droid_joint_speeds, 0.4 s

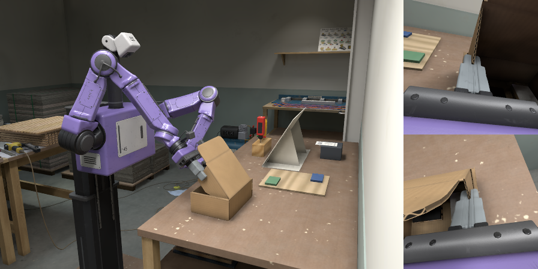R joints 168 -15 31 129 66 26 133, 495 -71 151, 75 -3 -67, -4 -100 0, 4. L joints 115 27 30 136 -50 120 99, 497 143 113, 100 -4 -3, -4 -100 0, 2. Torso joints 732. Base. Camera 997 -1088 574, -43 87 -23, 90 44 -1

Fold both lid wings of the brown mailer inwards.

[0.03, 0.04, 0.02, 0.04, -0.02, 0.02, -0.02, 0.72, 0.00, 0.00, 0.00, 0.00, 0.00, 0.00, 0.00, 0.97, 0.001, 0.000, 0.000, 0.000]
